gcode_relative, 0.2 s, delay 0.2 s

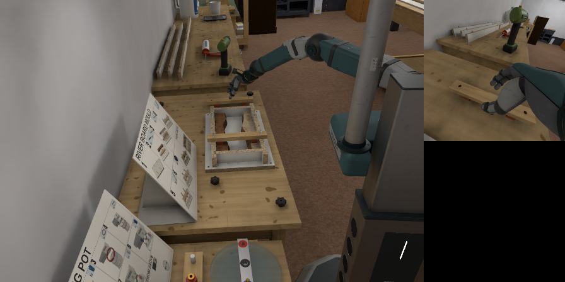R 638 577 26, -7 52 -85, 99 13 0, 45, tips 15 17 124, 24 77 125, 7 76 126. Base. Camera -873 444 732, 83 13 -54, 12 -99 -7

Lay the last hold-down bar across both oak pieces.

G91 G1 X0.7 Y-0.2 Z-11.4 A0.0 B0.0 C0.0 S45.2
